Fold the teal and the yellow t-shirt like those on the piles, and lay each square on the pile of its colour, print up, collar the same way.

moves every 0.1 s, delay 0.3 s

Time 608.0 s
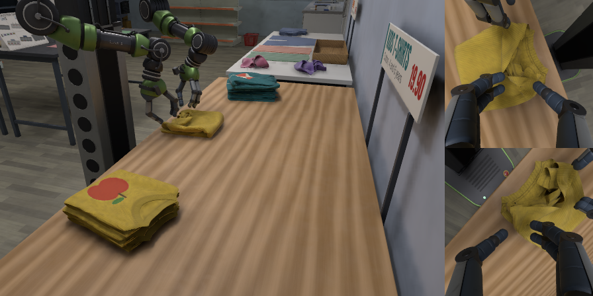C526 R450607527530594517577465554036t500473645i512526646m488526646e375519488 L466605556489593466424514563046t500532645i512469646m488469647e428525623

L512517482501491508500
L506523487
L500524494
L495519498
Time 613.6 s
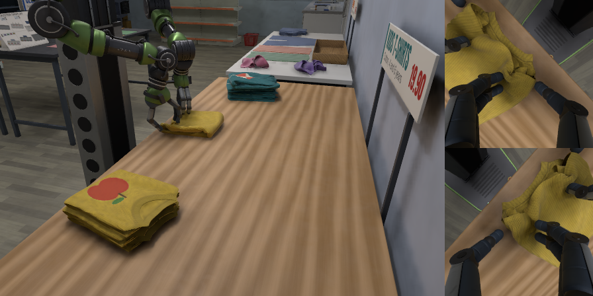C526 R451614529522595521579470554051t500465645i512534646m488534646e381521493 L461614563507595471463530588051t500535645i512466646m488467647e428522635

R499509500 L499510501
L499505501
hold
hold
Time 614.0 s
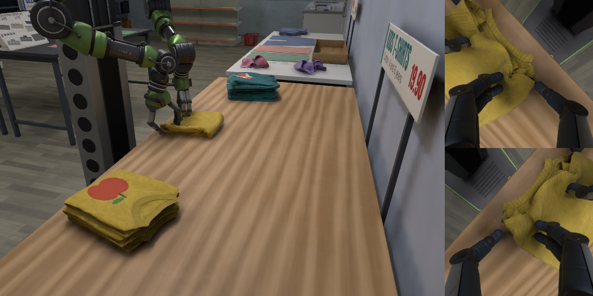C526 R451618529522595521579470553051t500465645i512534646m488534646e382522494 L461618563507595471463530588051t500535645i512466646m488467647e428523634

R501502501t500500501i500499500m500499500 L500502499t500500501i500501501m500502500
R501503501t500504500i500495500m500495500 L501503498t500496501i500505501m500505500
R502503502 L501503497i500505500
Rt500504500i500495500m500495500 Lt500495500i500505500m500505500
R503503502t500504501i500495500m500495500 L501503496t500495500i500506500m500505500
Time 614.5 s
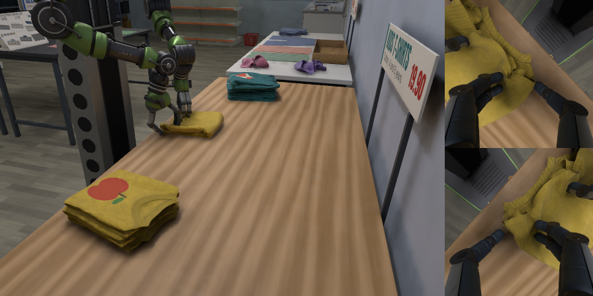C526 R450618528522596520579471554050t500467645i512534646m488533646e382522494 L461618564507596472463529588049t500533645i512467647m488467647e429523634

R503503502i500495500m500495500 L502503497m500505500
R503503502t500504501i500495500m500495500 L502503497t500496501i500506500m500505500
R503503502t500504500i500496500m500495500 L501503497t500496501i500506500m500505500
R503503502t500504500i500496500m500495500 L501503497t500496501i500506500m500506500
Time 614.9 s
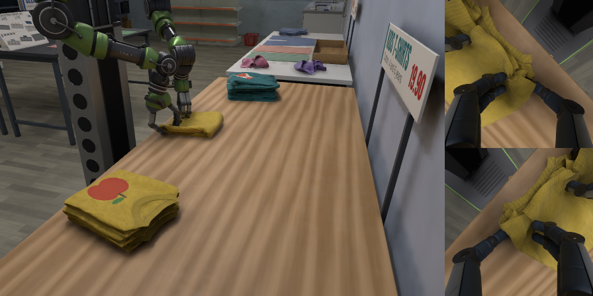C526 R451619529522596520579471554038t500473645i512527646m488527646e383522494 L461619563507596472463529588037t500527645i512473647m488473647e429523633

R503503502t500504500i500496500m500495500 L501503497t500496501i500506500m500506500
R503503502t500503501i500496500m500495500 L501503497t500496500i500506499m500506499
Rt500503501i500496500m500495500 L501503497t500495500i500506499m500506499
R502502501t500503501i500496500m500495500 L501503497t500495500i500506500m500506500
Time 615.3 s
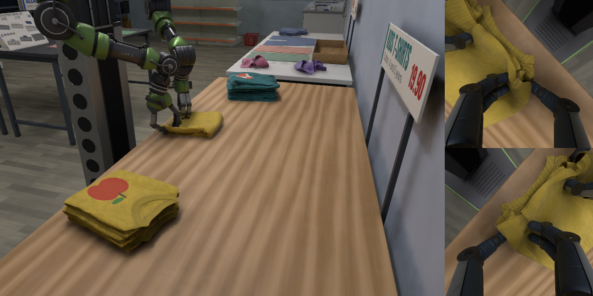C526 R451619529522595520579471554027t500478645i512522646m488522647e384523494 L461619562507596472463529588026t500521645i512479647m488478647e429523632

R502502501t500503501i500496500m500495500 Li500505500
R503502502t500503501i500496501m500494500 L501502498t500496501i500506500m500505500
Rt500504500i500496500m500494499 L501502498t500496500i500507499m500506499
R502502502t500504500i500495500m500493499 L501502498t500495500i500507499m500507499
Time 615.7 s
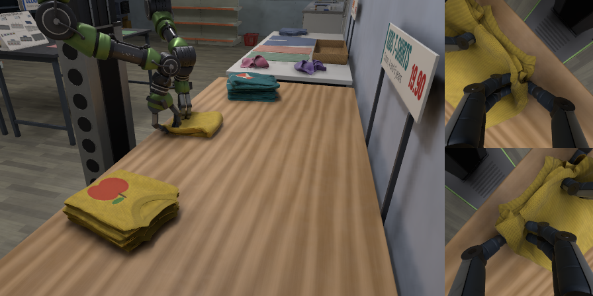C526 R452619530522595520579470554018t500483645i512518646m488518647e385523495 L461619561507595471463529588015t500515645i512484647m488483647e430524631

Rt500505500i500494499m500494499 L501502498t500494499i500507499
R501501501i500495500m500494500 Lt500499499i500507499m500501499
R501501501t500505500i500495500m500494500 L501502499i500507499
Rt500505500i500494500m500499500 L500502499t500486494i500511495m500511496
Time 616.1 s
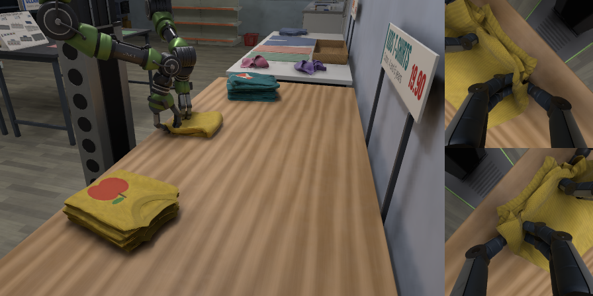C526 R453620530522595521579470554009t500487645i512513647m488514647e385523495 L462619561507595471463530588009t500513646i512488647m488485647e430524631

Rt500506499i500493499m500500499 Lt500474487i500520490m500520492
Rt500501499i500492499 L500502500t500466479i500527484m500527487
Rt500508497i500492497m500493498
Rt500520489i500483491m500483493 Lt500469480
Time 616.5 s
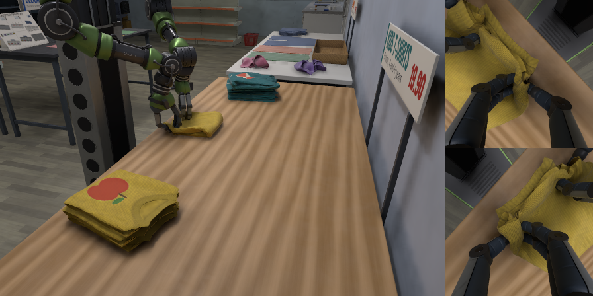C526 R454619531523595521579470553005t500490647i512511648m488512648e386523495 L462619560507595471463530588005t500511645i512490647m488487646e430524631

Rt500531481i500475486m500475488
Rt500533477i500471483m500473485
Rt500532478m500473486
hold
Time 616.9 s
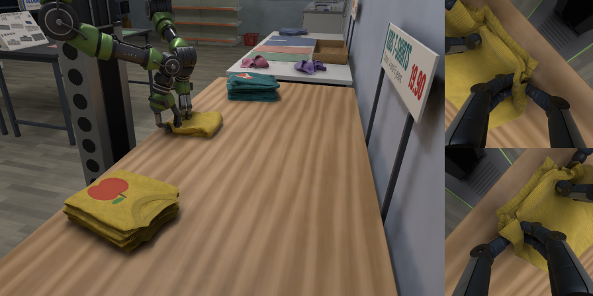C526 R454619531523595521579469553000t500493645i512510647m488511646e386523495 L462619560507595471463530588003t500509644i512490647m488488646e430524630

hold
R499495499500501498500 L500495501498499498500
R499488499502502495500 L500488501496497497500
R501479498504505491500 L502479501491495495500
R502472498507507488500i500472484 L503473501488493494500
R505469497509508487500 L505470500485492494500
R506470497511509487500 L507470499484491495500
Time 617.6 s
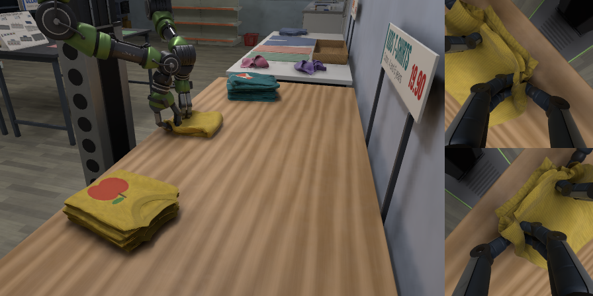C526 R454617531527594522578465551000t500493645i512510647m488510646e382522493 L463616560511594467462534586003t500509644i512490647m488489646e429523634

R509471496512509487500 L509471498483490497500
R510473496512509489500t500531479 L511472498484491498500
R508480497509507492500 L509480499488493498500
hold
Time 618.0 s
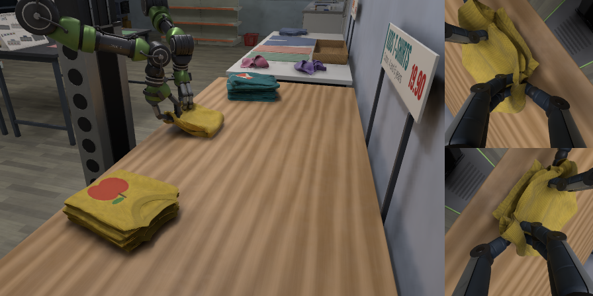C526 R456607530542586529577449539000t500493645i512510647m488511646e372518492 L465607559520586453457551575003t500509644i512490647m488488646e422519643

R502496499
hold
hold
hold
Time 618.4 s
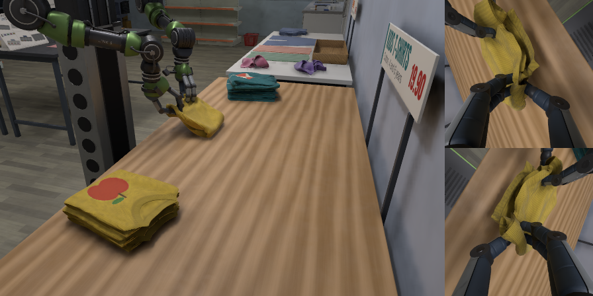C526 R458601529550580533575441530000t500493645i512510647m488511646e367516494 L467602559524580446453559566003t500509644i512490647m488488646e417517645

hold
R499500500
hold
hold
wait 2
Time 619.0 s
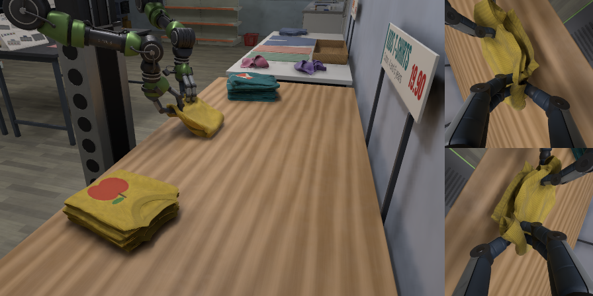C526 R459601529550580533575441530000t500493645i512510647m488511646e367516494 L467602559524580446453559566003t500509644i512490647m488488646e417517645

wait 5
R506489498503504497500 L506489498495496500500
R513479496507508495500 L513478496491492500500
R519470494510512494500 L519470494488489500500
R522468493511513494500 L522468494488487501500
R524468492510513494500 L524468493488487501500
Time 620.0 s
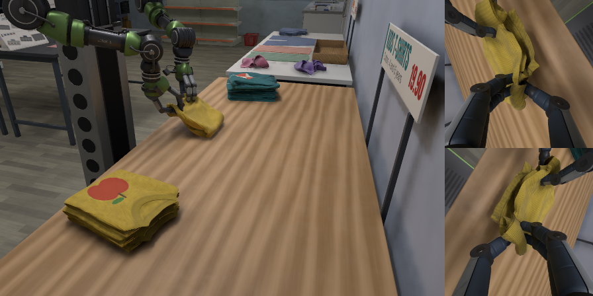C526 R460599529553578533575439526000t500493644i512510647m488511646e365515495 L469599558526578443451561562003t500509644i512490647m488488646e416517645

R525469492510512495500 L525468493489487502500t500471481
R526469491510512495500 L526469492489488501500
R526469491510512495500 L527469492489488502500
R527470491510512495500 L527470492489488502500
